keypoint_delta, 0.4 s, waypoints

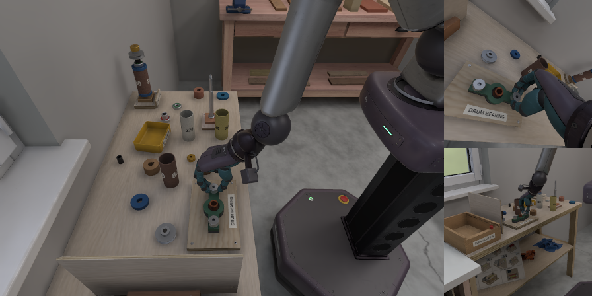R -14 518 381, 0 100 0, -98 0 18, 16, tips 15 30 124, 24 60 125, 6 61 125, -10 40 62, -21 40 56. Base. Camera 572, 1 70 71, 100 -2 0

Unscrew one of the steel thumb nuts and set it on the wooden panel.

R502500500479499519521499476t503524491i498490496m500491496r500500496l500501497 B500500500
